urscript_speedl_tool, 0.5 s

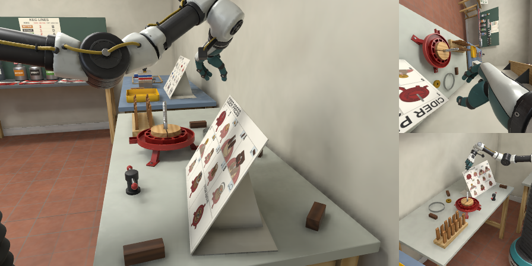R 50 126 907, 36 80 48, -76 -4 65, 46, tips 15 16 125, 24 77 126, 6 77 125, -10 40 66, -22 39 59. Base. Camera 454, 0 33 94, 100 0 0

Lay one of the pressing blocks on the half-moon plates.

speedl(in_tool([-0.001, -0.007, 0.007, 0.00, 0.00, 0.00]), a=5)
rq_move(132)
set_thumb([0.000, 0.000, 0.000])
set_index([0.000, 0.000, 0.000])
set_middle([0.000, 0.000, 0.000])
set_ring([0.000, 0.000, 0.000])
set_little([0.000, 0.000, 0.000])
set_base([0.035, -0.156, -0.406])
